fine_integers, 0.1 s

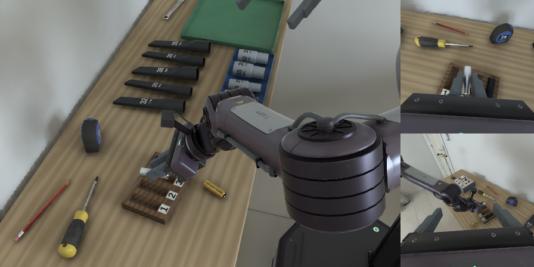R 403 43 389, 45 77 -46, 82 -56 -13, 110. L 580 212 87, 69 7 -72, 10 -100 0, 19. Camera 354 698 758, 17 -66 -73, -97 -26 0
40331,4264,38936,-20501,-9824,-11474,11000,57965,21186,8650,-28718,-1379,-11621,1918

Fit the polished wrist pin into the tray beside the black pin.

40313,4266,38903,-20499,-9826,-11485,11000,57960,18972,7750,-29304,816,-11857,20
